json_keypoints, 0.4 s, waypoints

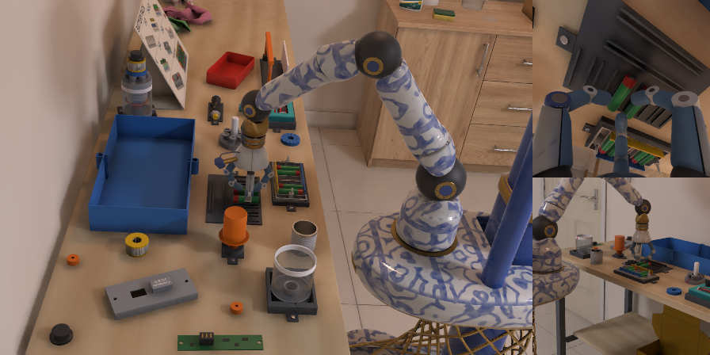R 487 -139 31, 1 1 -100, 1 -100 -1, 31, tips 0 -24 133, 20 12 132, -20 12 132. Base. Camera 574 1213 994, -8 -83 -56, -100 3 9
{"arm": {"points": [486.1, -139.4, 151.3, 487.0, -112.9, 31.5, 487.5, -164.1, 31.1], "thumb": [0.0, -23.7, 132.7], "index": [20.4, 11.8, 132.4], "middle": [-20.4, 11.8, 132.4]}, "base": [0.0, 0.0, 0.000]}

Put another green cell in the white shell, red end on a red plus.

{"arm": {"points": [488.2, -141.5, 129.6, 489.3, -115.0, 9.8, 489.8, -165.8, 9.4], "thumb": [0.0, -23.1, 132.2], "index": [19.9, 11.3, 132.4], "middle": [-19.9, 11.8, 132.4]}, "base": [0.0, 0.1, 0.000]}
